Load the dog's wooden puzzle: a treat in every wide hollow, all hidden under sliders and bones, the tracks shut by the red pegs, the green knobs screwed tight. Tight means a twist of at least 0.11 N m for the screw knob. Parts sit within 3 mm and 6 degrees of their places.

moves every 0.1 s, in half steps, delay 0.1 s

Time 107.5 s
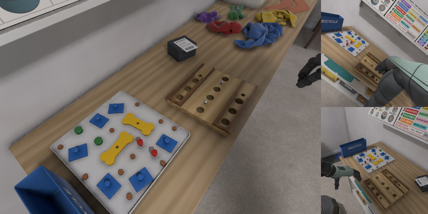C552 R605579322500600500421500562115t519487648i527625649m505626650r484626645e613575243

hold
B504500498
B514500493
B526500487
B538499481
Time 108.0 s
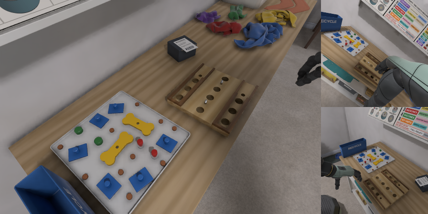C552 R605578324500600500422499563115t519487648i527625649m505626650r484626645e612575245

B547499476
B551499475
B552499475
B549499475
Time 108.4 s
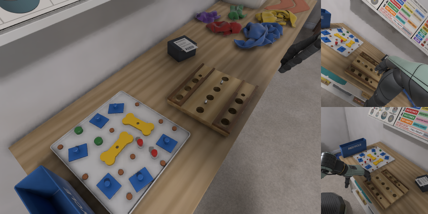C552 R599579338500600500427500568115t519487648i527625649m505626650r484626645e602575257

R502500499 B543499478
B534499483
R501498498 B521500490
hold
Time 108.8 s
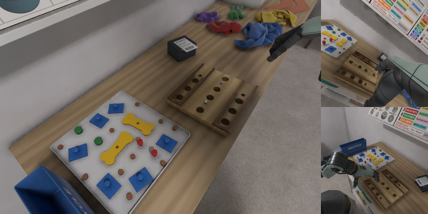C552 R596579350500600500431500573115t519487648i527625649m505626650r484626645e593575270

hold
hold
hold
hold
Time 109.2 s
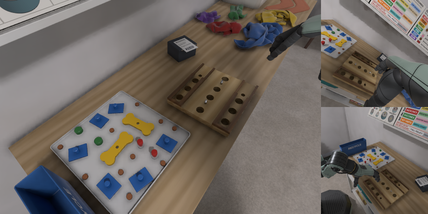C552 R596578350500600500431500573115t519487648i527625649m505626650r484626645e592575271

hold
R501510498e500512500
R501526498e500528500
R500542500e501540498
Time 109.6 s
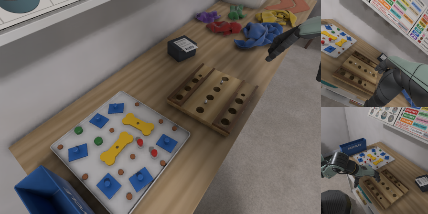C552 R596581350500600500431500573115t519487648i527625649m505626650r484626645e592576271

R499550502e499544496
R500550500e499544496
R501540498e500542500
R501526498e502536507
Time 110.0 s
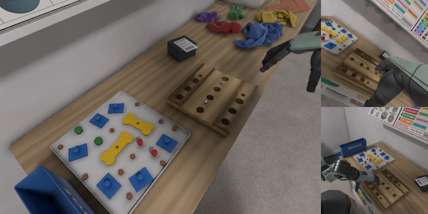C552 R596591350500600500431500573115t519487648i527625649m505626650r484626645e592585270

R500510500
hold
hold
hold
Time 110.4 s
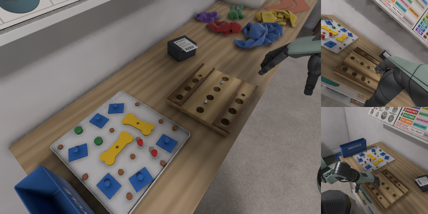C552 R596593350500600500431500573115t519487648i527625649m505626650r484626645e592590271

hold
R487490501500516500500
R470482502500530500500
R437484504500530500500
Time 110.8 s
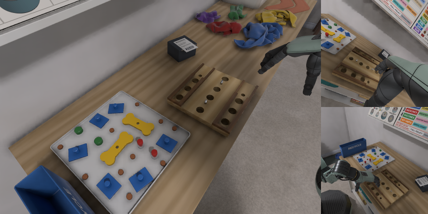C552 R594592350500600500437500578115t519487648i527625649m505626650r484626645e592590270

R407490506500526500500
R393496505500520500500
R391498504500512500500
R390500500500496500500
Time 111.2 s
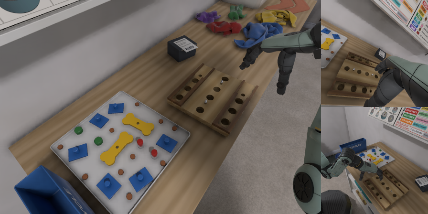C552 R574590351500600500452500588115t519487648i527625649m505626650r484626645e581594269

R389500495500480500500
R391500490502474501500
R392500488502474501500
R391500481499474502500
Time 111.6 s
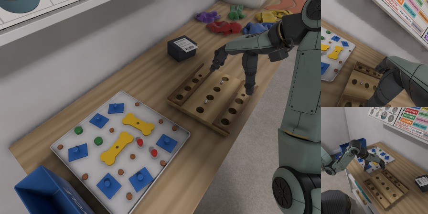C552 R550590350501600500441500581115t519487648i527625649m505626650r484626645e570595269

R392498478499474502500
R395500474499474502500
R400502471499474502500
R412506473499474502500
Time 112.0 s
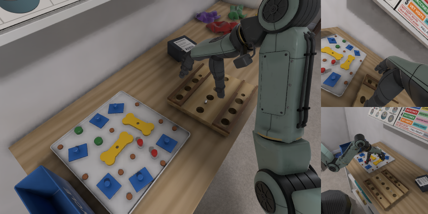C552 R526590345501600500426501568115t519487648i527625649m505626650r484626645e561594270

R429512479499474502500
R454516488499476502500
R476514496501480502500
R492508500
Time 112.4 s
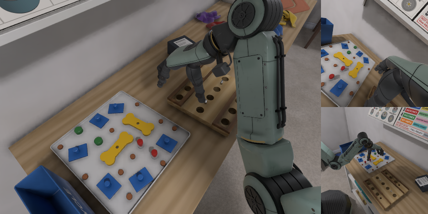C552 R513593341501600500415501553115t519487648i527625649m505626650r484626645e555594269

R498502499
R501500498500500500500
hold
hold
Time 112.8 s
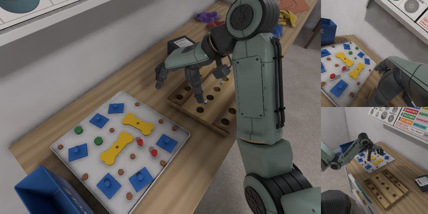C552 R512594341500600500414500550115t519487648i527625649m505626650r484626645e555594269

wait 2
Rm500499500
Ri498500500m500482500r500490501
Ri495500500m500452485r500456495
Ri493500499m502435458r502426464
Rm503447443r503436441
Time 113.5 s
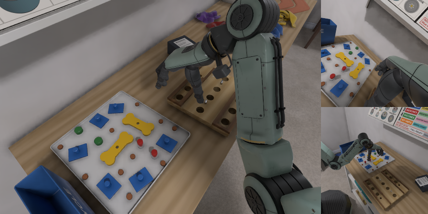C552 R512594341500600500414500551109t519487648i525625649m505605648r484612646e555594269

Rm503474456r503467445
Rr501495468
Rm500499494r500500489
Rm500500498r500500495
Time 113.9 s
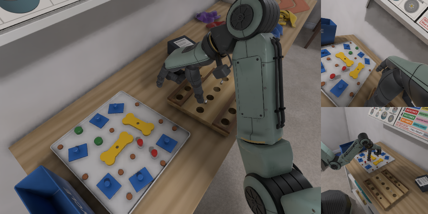C552 R512594341500600500414500551082t520487647i520625648m508553592r487548585e555594269

hold
Rr500500498
R494502500t500503501i499490502
R480508499500502500500t500506501i499487502
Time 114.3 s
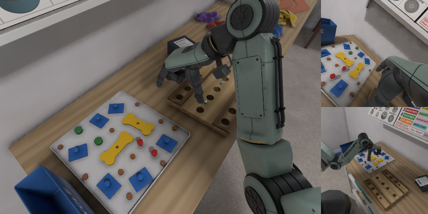C552 R512594341500600500414500551083t520487647i520625648m508553590r486548580e555594269

R461516498500510500500t500509501i500485501
R441524495500522500500t500511500i500488500
R429528494500530500500t500511500i500489500
R425530493500534500500t500511500i500490494
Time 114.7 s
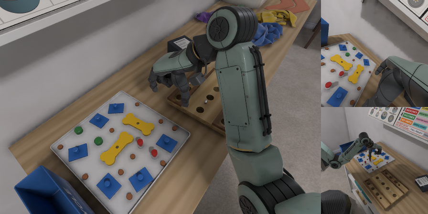C552 R502598341500600500420500560062t520498649i519607650m508553590r486548580e551595266

R425530495502536501500t500511500i501489488
R427530495502536501500t500510497i502490484
R427530495502534501500t500511490i502491486
R425530495502534501500t501511483i502491492
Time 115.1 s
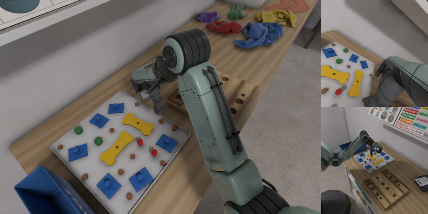C552 R486604340500600499439501579041t520512647i521592636m508553590r486548580e544597260

R425532495502536501500t502509483i502490497
R427532495502536501500t502508489i501494499
R429534494502536501500t501508496i501495500
R429536494502536501500t500510499i500496500
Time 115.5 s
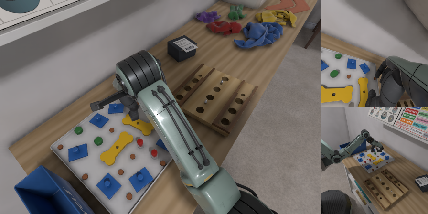C552 R470611339500600499462501592024t522524629i523582631m508553590r486548580e535596256

R431540494502534501500
R435544495502534501500t500503499
R441550497502532501500t500501500
R453552498502526501500t500501500
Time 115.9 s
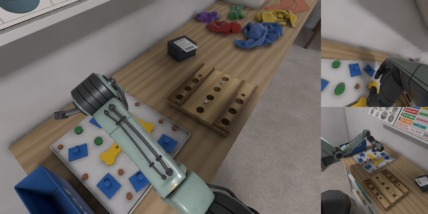C552 R455621338500600499487501599014t522532629i523578631m508552590r486548580e525592255

R468548498502516501500t500499500i500499500
R484534498499508502500t501502499i501497499m500500498r500500499
R494520498499502502500t500501500i500499500m500500499r501500500
Rt500503499i500498499r500500499
